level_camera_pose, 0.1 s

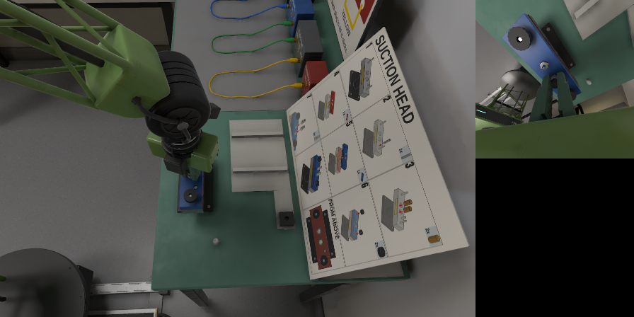R -83 580 277, 0 100 -2, 94 0 -33, 11. Base. Camera 674, 2 88 48, 100 -2 0
R479645319500600498594500467011 B500500500

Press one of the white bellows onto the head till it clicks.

R479644319500600498594500467022
